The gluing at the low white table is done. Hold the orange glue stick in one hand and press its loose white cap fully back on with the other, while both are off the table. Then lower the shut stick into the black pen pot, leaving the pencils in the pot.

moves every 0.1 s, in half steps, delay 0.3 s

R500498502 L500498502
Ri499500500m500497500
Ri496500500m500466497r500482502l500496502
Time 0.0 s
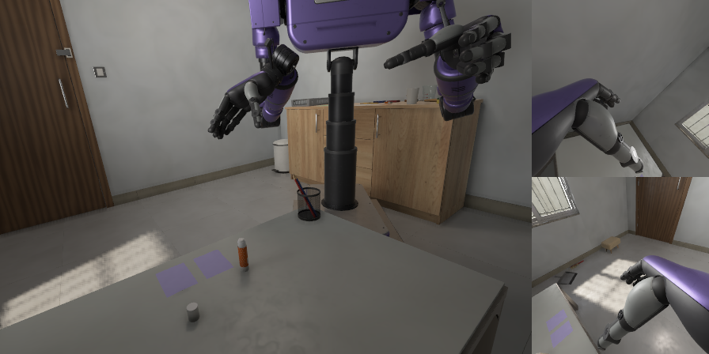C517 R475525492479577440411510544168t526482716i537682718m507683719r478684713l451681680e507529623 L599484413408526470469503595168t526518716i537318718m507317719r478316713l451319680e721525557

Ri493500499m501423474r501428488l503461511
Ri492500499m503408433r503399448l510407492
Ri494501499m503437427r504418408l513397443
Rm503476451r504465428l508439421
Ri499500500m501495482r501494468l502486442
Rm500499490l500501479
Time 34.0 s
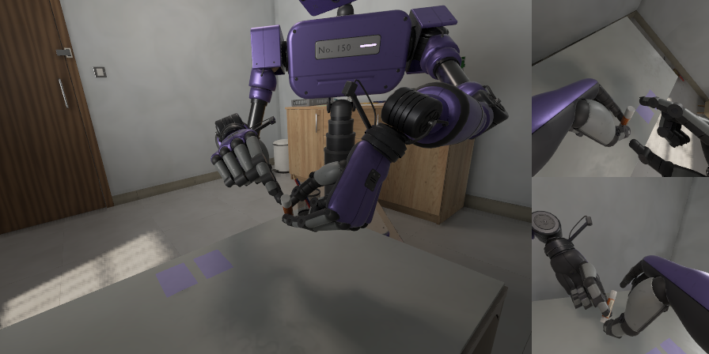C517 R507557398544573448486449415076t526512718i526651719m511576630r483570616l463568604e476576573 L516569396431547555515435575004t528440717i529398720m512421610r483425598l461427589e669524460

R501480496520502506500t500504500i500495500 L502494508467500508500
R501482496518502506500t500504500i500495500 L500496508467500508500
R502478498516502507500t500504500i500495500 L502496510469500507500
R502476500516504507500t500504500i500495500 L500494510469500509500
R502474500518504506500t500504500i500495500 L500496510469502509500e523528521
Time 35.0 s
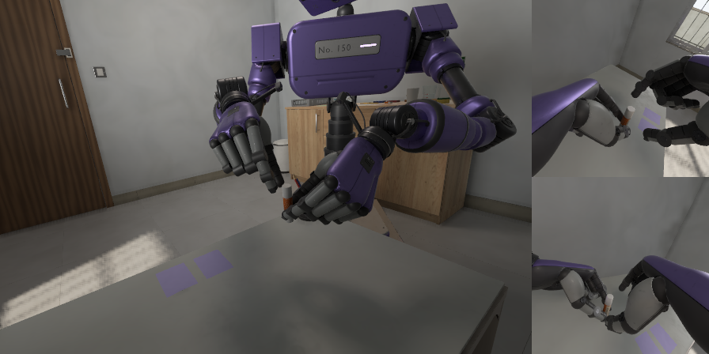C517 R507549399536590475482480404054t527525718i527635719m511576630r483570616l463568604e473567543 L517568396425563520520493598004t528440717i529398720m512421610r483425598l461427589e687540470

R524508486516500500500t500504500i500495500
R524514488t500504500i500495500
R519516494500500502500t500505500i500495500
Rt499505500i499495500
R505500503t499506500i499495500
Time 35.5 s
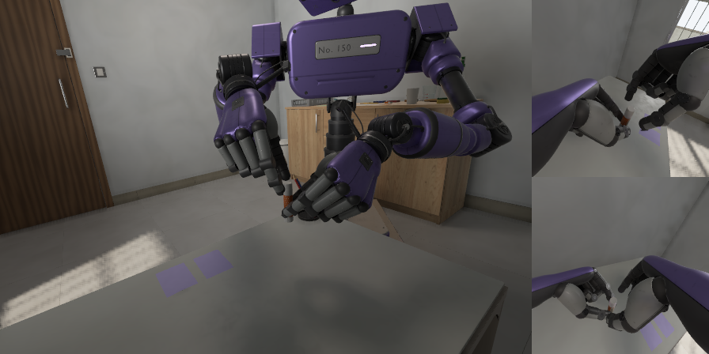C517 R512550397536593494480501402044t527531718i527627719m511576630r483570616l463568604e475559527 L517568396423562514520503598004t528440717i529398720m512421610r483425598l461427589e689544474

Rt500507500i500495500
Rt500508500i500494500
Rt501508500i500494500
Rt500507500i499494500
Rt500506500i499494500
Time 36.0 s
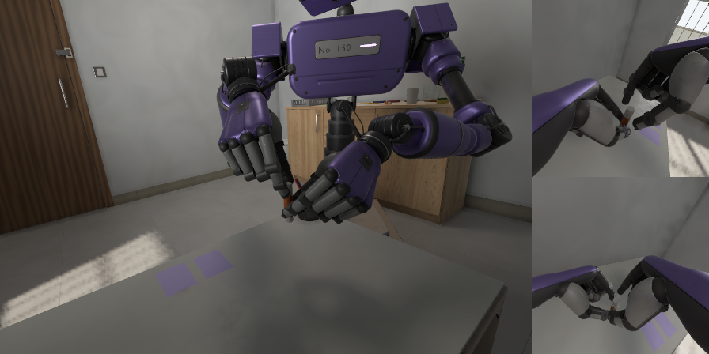C517 R513551397535593492480500402031t526541718i527620720m511576630r483570616l463568604e476560528 L517568396423562514520503598004t528440717i529398720m512421610r483425598l461427589e689544474

Rt500505500i500494500
Rt500504500i501493500m499500500
Rt500504500i501493500
Rt500504500i501493500
Rt500505500i501493500m499500500
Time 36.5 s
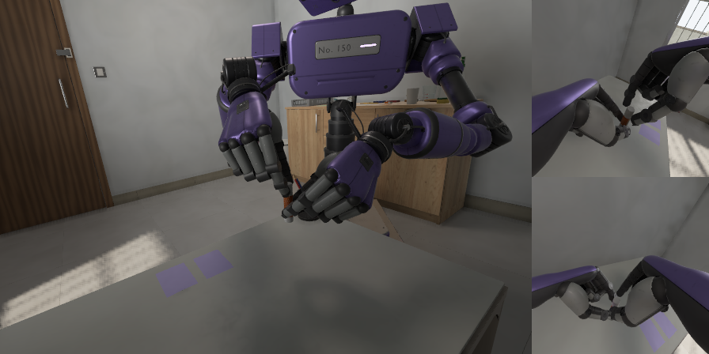C517 R513551397535593492480500402016t526551718i527610720m511576630r483570616l463568604e476560528 L517568396423562514520503598004t528440717i529398720m512421610r483425598l461427589e689544474

Rt500505500i502493500 Lt504468488
Rt500505500i501493500
Rt500505499i501493498
Rt501517495i502481493m501500496r500501496l500501497
Rt502529490i504471488m501499494r500500495l501501495
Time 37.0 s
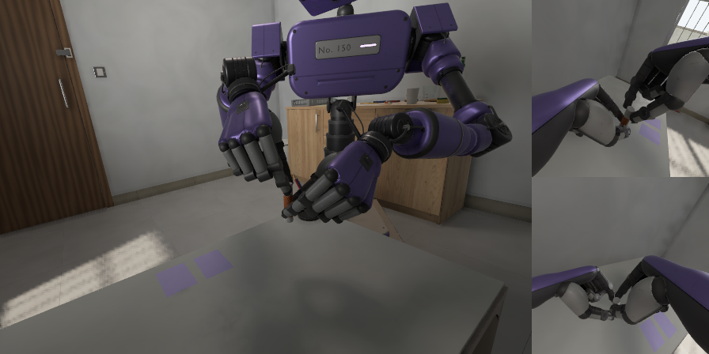C517 R513551397535593492480500402007t527556718i529602721m510576630r483570616l463568604e476560528 L517568396423562514520503598004t528440717i529398719m512421610r483425598l461427589e689544474

Rt503533488i505467486m501499494r500500495
Rt503534488i505466486m501500494r500500495l501501496
Rm501500494r500501495l501501496
Rm500500495r500501495l501501496
Rt505533488m500500495r500501495l500501496
Rm500500495r500501495l500501496
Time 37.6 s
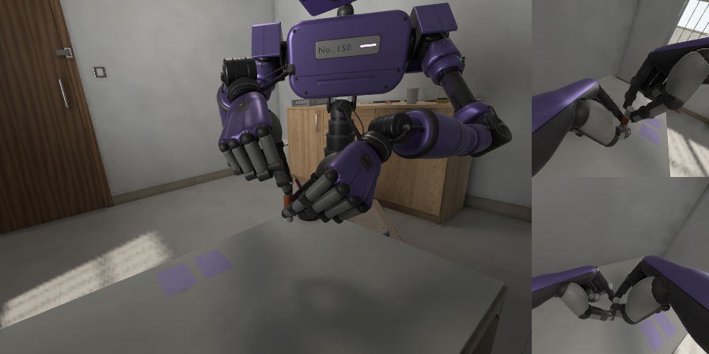C517 R513551397535593492480500402003t526559717i529600720m511576621r483571609l463570598e476560528 L517568396423562514520503598004t528440717i529398719m512421610r483425598l461427589e689544474

R500496502m500500495r499501495l500501496 L500500502
Rm500501495r499501496l500501497 L500502502
R500494502r499502497l500502498
Rm500502497 L500502502
Rr500503498l500501499
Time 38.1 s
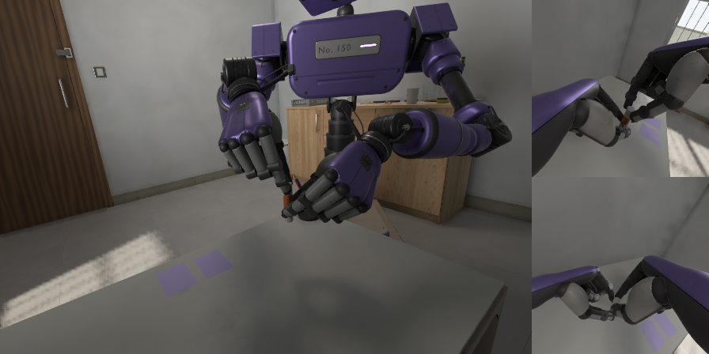C517 R513551397535593492480499402004t525559717i528600720m511576613r483572601l462572591e476560528 L517568396423562514520503598004t528440717i529398719m512421610r483425598l461427589e689544474

hold
hold
R500496502 L500500502t502483495i502516495
L502496502t500501500i500501500
R502478510 L518484498t500501500i500499500
R507460523500496500500 L538470495t500502500i500497500
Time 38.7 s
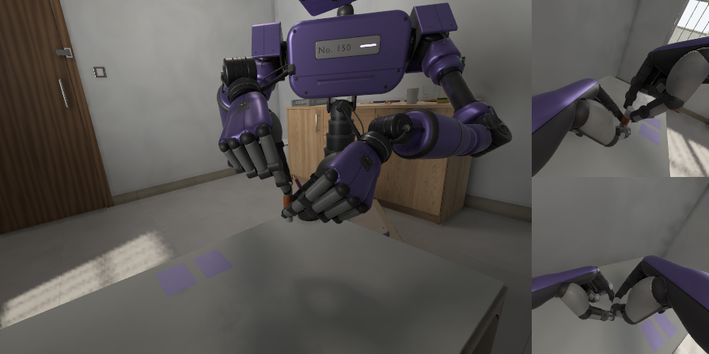C517 R513551397535593492480499402005t525559717i528600720m512579610r483575598l461574589e476560528 L517568396423562514520503598005t528441717i529398720m512421610r483425598l461427589e689544474

R520462553500490500500 L565456489499500496500t500502500i500496500
R531484581502484502500 L581452486498502492500t499505499i499491500m500501503r500501503l500501503e565458469
R536500594502482500500 L587458486501504487500t498515500i498485500m499499507r500506506l502505505e569446462
R539504598504480499500 L589464486500504484500t498511500i498487500m499501508r500503510l501502507e563442463
R537504598506478499500 L583470487500504484500m499502513r500501507l501501505
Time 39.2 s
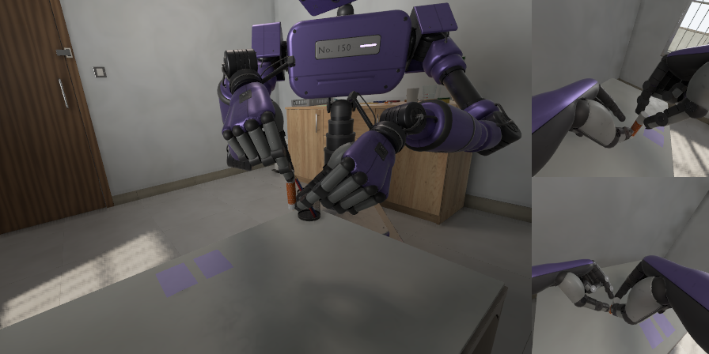C517 R517545407535593493486498401005t525559717i528600720m512579610r483575598l461574589e475561531 L530560394424564512519504598013t528446718i529393720m512421611r483426599l461427589e700541472

R538502596506478499500 L571472488501504485500m500502510r500500504l500499507
R536504596506478499500 L554482492503504487500m500501508r500500504
R536504596506478499500t506533488e473506537 L538486495502504489500l500500503
R536510596506478499500e454498541 L518492500m500500503r500500504l501500503
R536516594508478498500e465502543 Lr500500504l501501502
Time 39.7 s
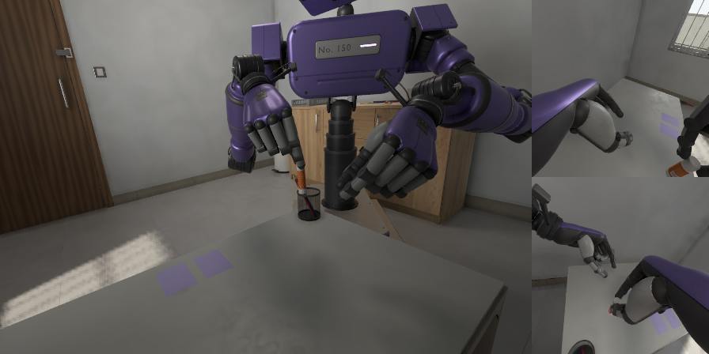C517 R527545434536593498503497400005t525559717i528600720m512579610r483575598l461574589e473568545 L551553390433573512519501598029t526457718i527379720m511424626r483430609l462430600e715530467

R533522583507480496500e487510544 Lm500500502r500500504l501501502
R528524569505484497500e497512542 L500498502l501501502
R520522553505486497500e499508531
R513516538506490499500e500504516
R506508519504494499500e500500502
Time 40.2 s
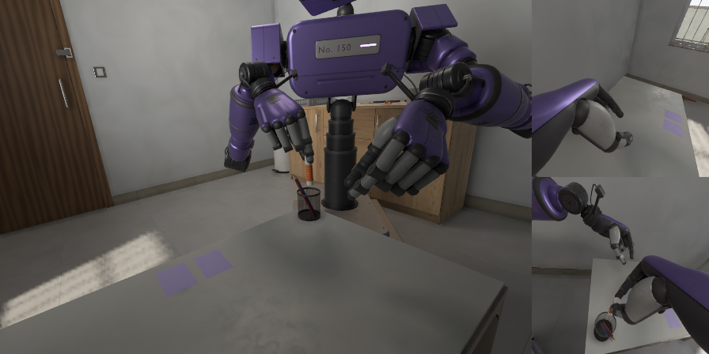C517 R536549457535593504518497402005t526559717i528600720m512579610r483575598l461574589e466570561 L553553390435575514521500598029t526457718i527379720m511424630r483430615l463431604e716528466

R502502508
hold
L500498502
R500500500
R502512502503500505500
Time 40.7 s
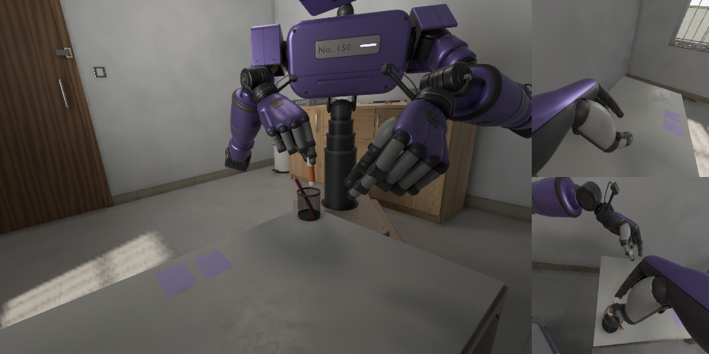C517 R538552463536593507523499403005t526559717i528600720m512579610r483575598l461574589e466571565 L553553390435575514521500598029t526457718i527379720m511424630r483430616l463431604e716528466

R505526505502500510500
R508542506500500508500
R508552508
R506558509500500500500
R504558507
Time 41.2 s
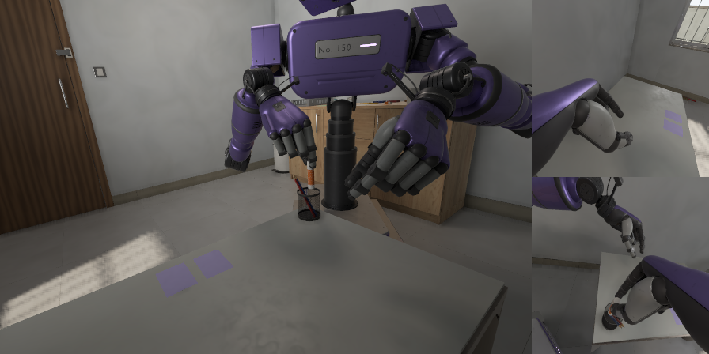C517 R539559463531595509523502403005t526559717i528600720m512579610r483575598l461574589e465571566 L553553390435575514521500598029t526457718i527379720m511424630r483430616l463431604e716528466

R501554506
R499546504e509510541
R498534502
R501522504
R500510502
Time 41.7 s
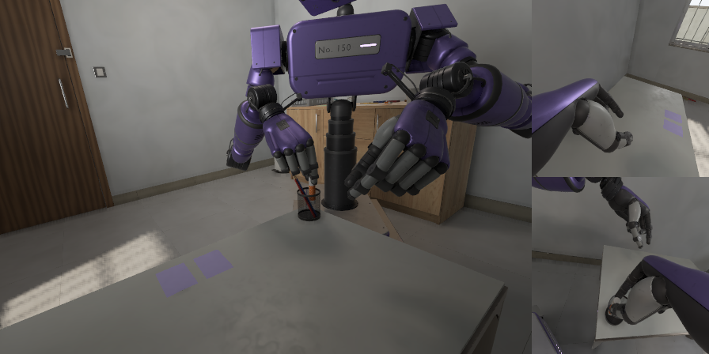C517 R539573464531595510524502403005t526559717i528600720m512579610r483575598l461574589e466574579 L553553390435575514521500598029t526457718i527379720m511424630r483430616l463431604e716528466

hold
hold
R500498502
Rt504525492i504474490
Rt501509498i501491497
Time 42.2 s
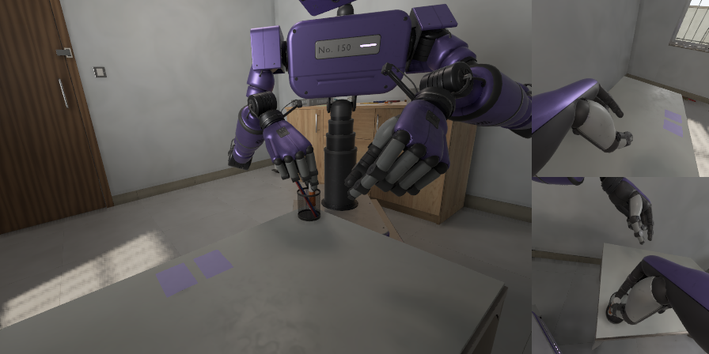C517 R539576464531595509523502403005t526559717i528600720m512579610r483575598l461574589e467574582 L553553390435575514521500598029t526457718i527379720m511424630r483430616l463431604e716528466

Rt500499500i500501500
Rt500498500i500502500
Rt500497500i500503500
Rt501497500i500503500
Rt501491500i499513499m500496506r500497507l501497506
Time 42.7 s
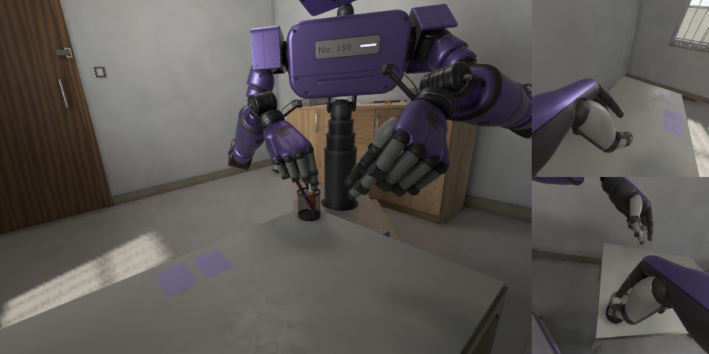C517 R539576465531595509523502403008t525556718i528602720m512579610r483575598l461574589e467574582 L553553390435575514521500598029t526457718i527379720m511424630r483430616l463431604e716528466

Rt501493500i499511499m500498507r500498506l501498505
Rt500498500m499499513r500497512l501497509
Ri499501500m499500510l501499506
R500496502m500500505r499501506l500501505
R500478502m500500504r500500504l501500503
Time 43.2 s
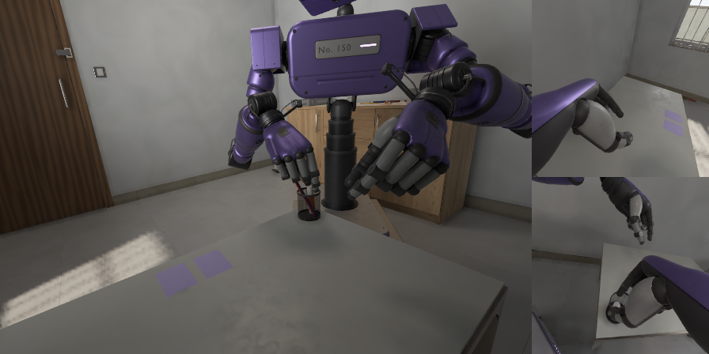C517 R539576464531595509523502403021t526548718i527615719m511576618r483572606l462571595e467574582 L553553390435575514521500598029t526457718i527379720m511424630r483430616l463431604e716528466

R500456500m500500504r500500503l501500503
R503434497
R509420494m499501504r500499502l500499502
R515416486
R520416481i500499500l501499501e493472387
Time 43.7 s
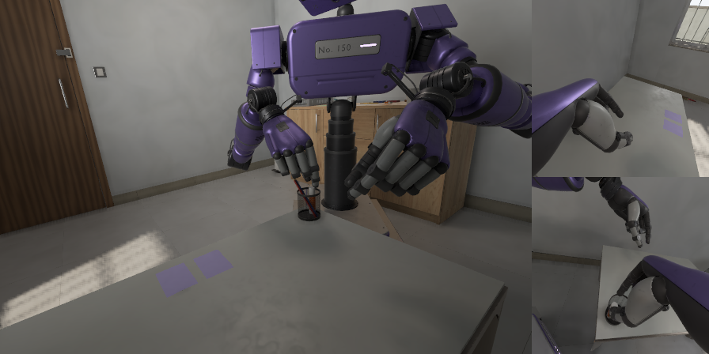C517 R540566464531595508523501403019t526550718i527615719m511575627r483571614l462570602e466573576 L553553390435575513521500598029t526457718i527379720m511424630r483430616l463431604e716528466

R523426476l501499501e461454390
R519438477i501499500m499500501e441444405
R514454482e460458431
R511466487e474470459
R507480494i500499500m499501500e482484484
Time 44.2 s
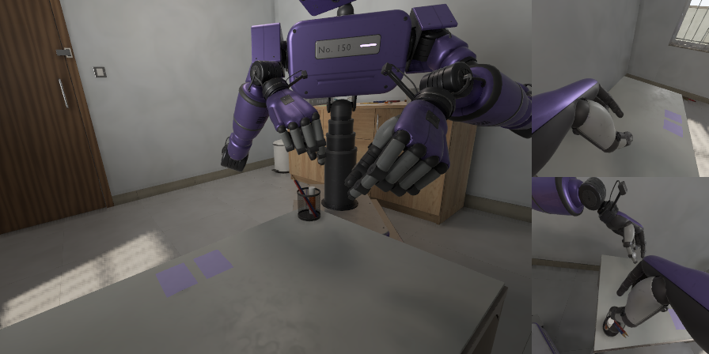C517 R545548459530595509523502403020t526550718i527615719m510576630r483570616l463568604e460564550 L553553390435575513521500598029t526457718i527379720m511424630r483430616l463431604e716528466

Re491496498
Ri500499500m499500500
Ri501499500m498500500
hold
Ri501500500
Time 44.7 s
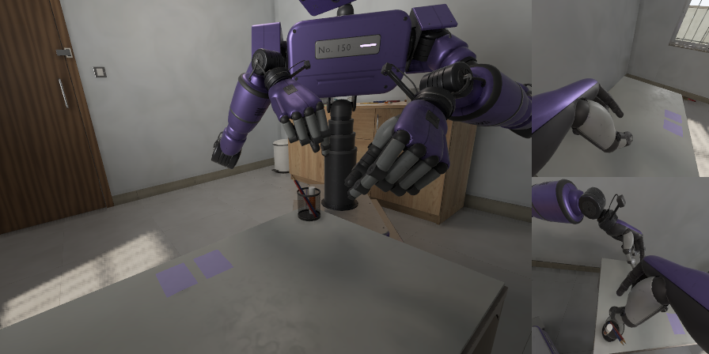C517 R546544457531595509523502403020t526550718i528615720m509576630r483570616l463568604e456560544 L553553390435575514521500598029t526457718i527379720m511424630r483430616l463431604e716528466

Ri502500500m499500500
Rm499500500
Rm498500500
Ri501501500
hold
Rm499500500
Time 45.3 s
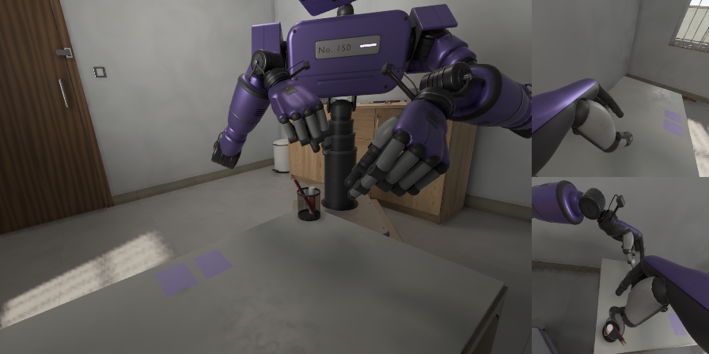C517 R546543457531595509523501403019t526550718i532614720m507576630r483570616l463568604e456560544 L553553390435575514521500598029t526457718i527379720m511424630r483430616l463431604e716528466

Ri500501500m499500500
hold
Ri501500500m499500500
Rm498500500
hold
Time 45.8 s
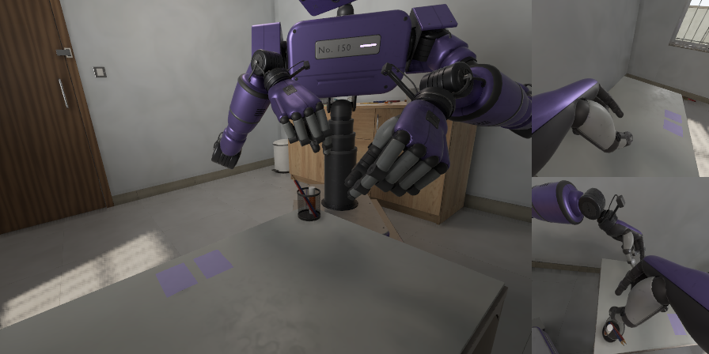C517 R546543457531595509523501403019t526550718i534614720m506576630r483570616l463568604e456560544 L553553390435575514521500598029t526457718i527379720m511424630r483430616l463431604e716528466

Ri500501500
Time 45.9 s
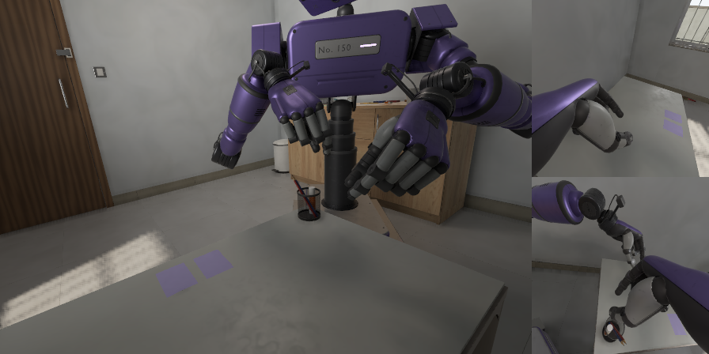C517 R546543457531595509523501403019t526550718i534614720m505576630r483570616l463568604e456560544 L553553390435575514521500598029t526457718i527379720m511424630r483430616l463431604e716528466

Ri500501500m499500500
Ri500501500m498500500
hold
Rm499500500
done
